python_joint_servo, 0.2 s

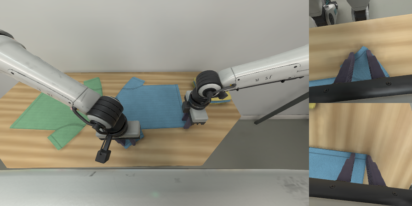R joints 109 36 -126 122 -90 61 -11, 362 -153 795, 0 0 -100, -100 -3 0, 31. L joints 113 23 -130 137 -96 54 -71, 268 113 795, 0 0 -100, -3 100 0, 34. Torso joints 303. Base. Head 0 54. Camera 143 0 1262, 59 0 -81, 0 -100 0
right.servo_j([1.898, 0.625, -2.208, 2.126, -1.569, 1.059, -0.187])
right.gripper.move(0.031)
left.servo_j([1.980, 0.404, -2.264, 2.382, -1.680, 0.946, -1.231])
left.gripper.move(0.034)
torso.move(0.303)
base.move(0.000, 0.000, 0.000)
head.move(-0.001, 0.944)

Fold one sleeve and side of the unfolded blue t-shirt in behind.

right.servo_j([1.896, 0.624, -2.208, 2.124, -1.568, 1.058, -0.190])
left.servo_j([1.980, 0.403, -2.264, 2.381, -1.679, 0.947, -1.232])
left.gripper.move(0.037)
head.move(0.001, 0.943)
